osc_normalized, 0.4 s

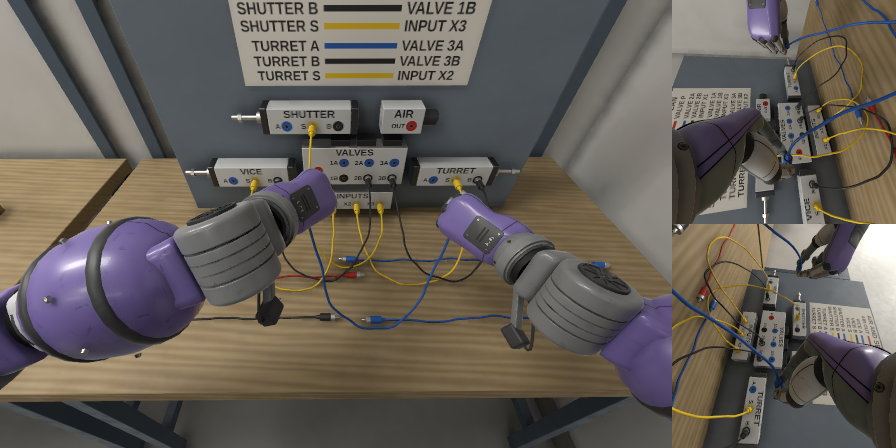R 524 -205 194, 84 -33 -44, 46 85 25, 1, tips 15 35 125, 16 56 127, 6 45 64, -10 43 57. L 519 62 220, 73 35 -58, -51 85 -13, 2, tips 15 -35 125, 16 -58 126, 7 -45 65, -10 -42 57. Base. Head 0 45. Camera 164 0 527, 71 0 -70, 0 -100 0

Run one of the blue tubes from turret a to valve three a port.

[0.167, -0.105, -0.077, 0.030, 0.004, 0.357, 1.00, -0.001, 0.001, -0.002, 0.000, 0.000, 0.000, 0.000, 0.000, 0.000, 0.000, 0.000, 0.000, 0.172, -0.527, -0.028, -0.039, -0.034, -0.350, 1.00, 0.006, -0.026, -0.012, 0.006, 0.021, -0.005, 0.000, 0.000, 0.000, 0.000, 0.000, 0.000, 0.000, 0.000, 0.000, 0.000, 0.000]
